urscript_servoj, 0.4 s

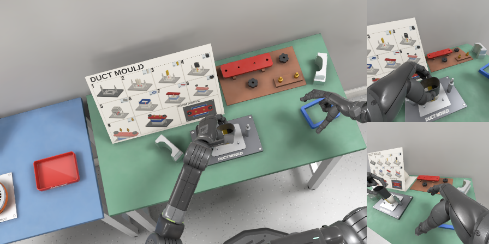R joints -11 41 30 110 82 -68 21, 392 -375 142, 15 72 -68, 98 -20 0, 96, tips 15 -12 123, 24 105 124, 6 106 125, -10 40 66, -21 39 59. L joints 45 8 -49 93 34 -68 51, 497 -108 132, -10 -49 -87, -97 26 -3, 33, tips 15 -21 124, 24 -69 125, 6 -69 125, -10 -43 56, -22 -42 51. Torso joints 365. Base. Camera 45 136 1641, 34 -9 -94, -49 -87 -10
servoj([-0.1948, 0.7203, 0.5302, 1.9160, 1.4328, -1.1942, 0.3605]) # right
rq_move(0) # right
set_thumb([0.015, -0.012, 0.123]) # right
set_index([0.024, 0.105, 0.124]) # right
set_middle([0.006, 0.106, 0.125]) # right
set_ring([-0.010, 0.040, 0.066]) # right
set_little([-0.021, 0.039, 0.059]) # right
servoj([0.7895, 0.1366, -0.8476, 1.6178, 0.6005, -1.1859, 0.8818]) # left
rq_move(168) # left
set_thumb([0.015, -0.021, 0.124]) # left
set_index([0.024, -0.069, 0.125]) # left
set_middle([0.006, -0.069, 0.125]) # left
set_ring([-0.010, -0.043, 0.056]) # left
set_little([-0.022, -0.042, 0.051]) # left
set_torso([0.365])
set_base([0.000, 0.000, 0.0000])

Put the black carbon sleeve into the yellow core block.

servoj([-0.0250, 0.8218, 0.4031, 1.6883, 1.2211, -1.1126, 0.4485]) # right
set_middle([0.006, 0.105, 0.125]) # right
servoj([0.7481, 0.1408, -0.8616, 1.5883, 0.5800, -1.1260, 0.8630]) # left
rq_move(207) # left
set_thumb([0.017, -0.037, 0.120]) # left
set_index([0.023, -0.061, 0.124]) # left
set_middle([0.006, -0.062, 0.123]) # left
